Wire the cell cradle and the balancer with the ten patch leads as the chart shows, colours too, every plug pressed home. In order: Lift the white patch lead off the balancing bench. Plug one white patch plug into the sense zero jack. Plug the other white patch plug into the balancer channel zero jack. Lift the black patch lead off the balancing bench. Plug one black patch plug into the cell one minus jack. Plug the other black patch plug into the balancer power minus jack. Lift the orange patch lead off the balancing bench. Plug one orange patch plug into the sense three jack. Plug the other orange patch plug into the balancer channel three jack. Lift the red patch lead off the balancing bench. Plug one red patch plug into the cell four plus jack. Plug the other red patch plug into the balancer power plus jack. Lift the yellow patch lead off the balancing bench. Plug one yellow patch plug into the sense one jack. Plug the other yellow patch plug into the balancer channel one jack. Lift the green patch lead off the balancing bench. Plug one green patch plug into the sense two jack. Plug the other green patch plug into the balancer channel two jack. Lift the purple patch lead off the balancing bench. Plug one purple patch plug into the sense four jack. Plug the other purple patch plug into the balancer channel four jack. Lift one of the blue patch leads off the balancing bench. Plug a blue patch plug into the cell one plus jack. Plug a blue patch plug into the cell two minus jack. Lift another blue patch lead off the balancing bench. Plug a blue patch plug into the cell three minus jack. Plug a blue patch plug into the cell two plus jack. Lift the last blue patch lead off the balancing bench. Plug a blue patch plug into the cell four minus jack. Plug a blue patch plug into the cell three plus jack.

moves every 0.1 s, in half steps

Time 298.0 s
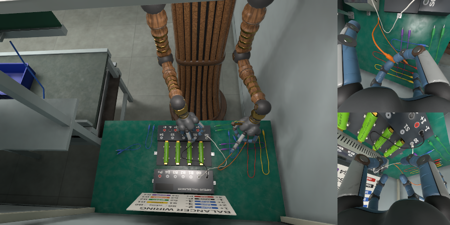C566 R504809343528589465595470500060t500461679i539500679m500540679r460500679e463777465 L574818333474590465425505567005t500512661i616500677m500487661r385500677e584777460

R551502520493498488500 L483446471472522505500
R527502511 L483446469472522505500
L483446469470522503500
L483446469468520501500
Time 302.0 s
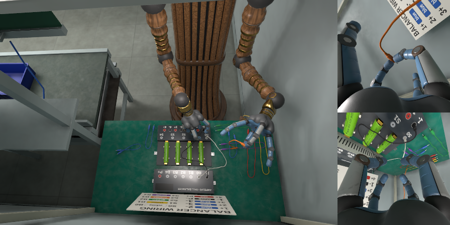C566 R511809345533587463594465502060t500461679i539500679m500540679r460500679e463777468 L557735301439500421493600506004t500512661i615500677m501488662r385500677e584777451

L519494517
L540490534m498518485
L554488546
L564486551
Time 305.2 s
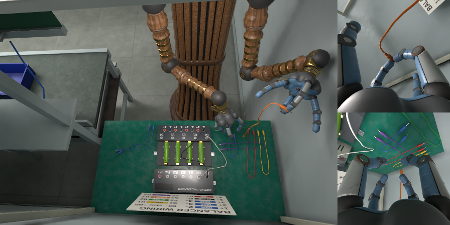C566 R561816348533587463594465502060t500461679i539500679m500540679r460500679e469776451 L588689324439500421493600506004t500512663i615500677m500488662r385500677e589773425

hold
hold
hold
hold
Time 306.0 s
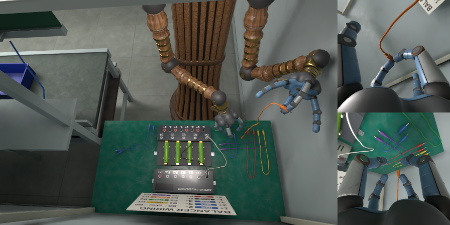C566 R561816348533587463594465502060t500461679i539500679m500540679r460500679e469776451 L588689324439500421493600506004t500512663i615500677m500488662r385500677e589773425

hold
hold
hold
hold
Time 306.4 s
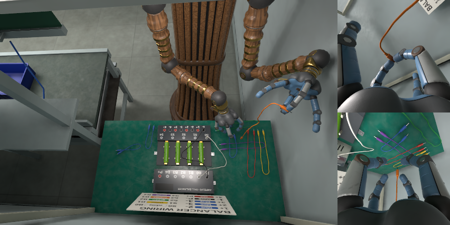C566 R561816348533587463594465502060t500461679i539500679m500540679r460500679e469776451 L588689324439500421493600506004t500512662i615500677m500488662r385500677e589773425

hold
hold
hold
hold
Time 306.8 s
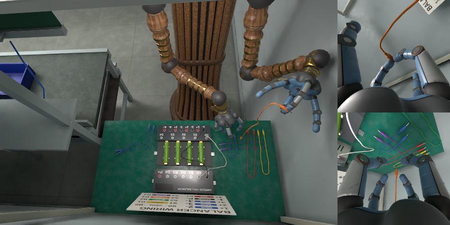C566 R561816348533587463594465502060t500461679i539500679m500540679r460500679e469776451 L588689324439500421493600506004t500512662i615500677m500488662r385500677e589773425

hold
hold
hold
hold
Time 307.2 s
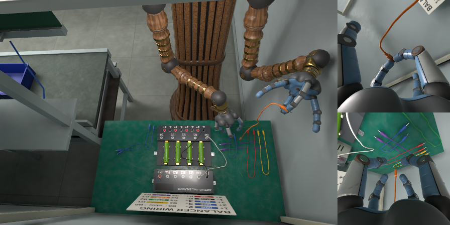C566 R561816348533587463594465502060t500461679i539500679m500540679r460500679e469776451 L588689324439500421493600506004t500512662i615500677m500488662r385500677e589773425

hold
hold
hold
hold
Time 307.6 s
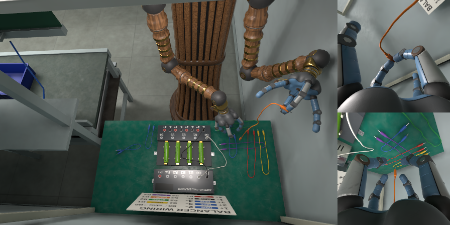C566 R561816348533587463594465502060t500461679i539500679m500540679r460500679e469776451 L588689324439500421493600506004t500512662i615500677m500488662r385500677e589773425

hold
hold
hold
hold
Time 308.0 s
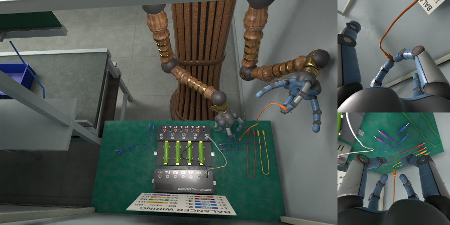C566 R561816348533587463594465502060t500461679i539500679m500540679r460500679e469776451 L588689324439500421493600506004t500512662i615500677m500488662r385500677e589773425

hold
hold
hold
hold
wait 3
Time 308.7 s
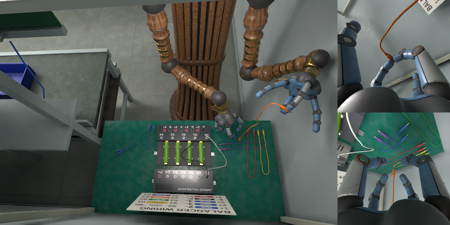C566 R561816348533587463594465502060t500461679i539500679m500540679r460500679e469776451 L588689324439500421493600506004t500512662i615500677m500488662r385500677e589773425

hold
hold
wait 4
R508510490496498496500t500504500i497500500m500497500r504500500
R519522477492498492500t500503499i497500499m500497499r504500499
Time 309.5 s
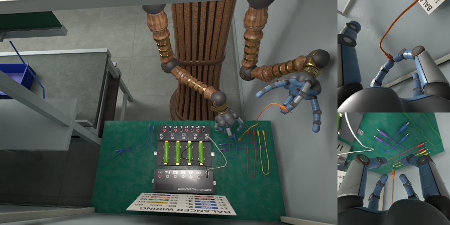C566 R562817347534586462593464503059t500461679i539500679m500540679r461500679e469776450 L588689324439500421493600506004t500512662i615500677m500488662r385500677e589773425

R527518469494500494500t500507498i491500497m500491497r510500497 Lt500488490m499517486
R531506467496500496500t500504500i496500500m500496500r504500500
R531500467t500503501r503500501
R529498471t500503501i499500502m500499502r502500502
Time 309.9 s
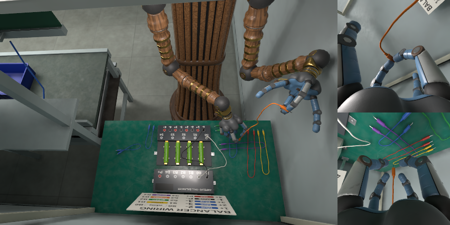C566 R569820339537584459592462504047t500467679i534500678m500534678r467500678e472775443 L588689324439500421493600506004t500512662i615500677m500488662r385500677e589773425

R523498477i497500501m500497501
R517498483t500501500i499500500m500499500r502500500
R508496492t500505498i494500497m500493497r507500497
R500498500t500501500i498500500m500497500r501500500e508500500
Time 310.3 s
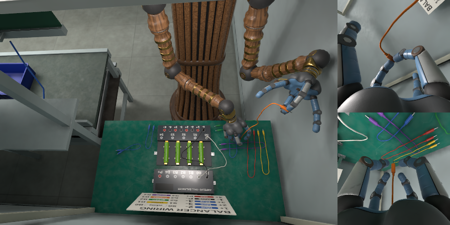C566 R573820335537584459592461504042t500470679i531500678m500531678r470500679e474774437 L588689324439500421493600506004t500512662i615500677m500488662r385500677e589773425

hold
Rt500500501r501500501
Rt500504500i496500500m500495500r505500500
Rt500505500i495500500
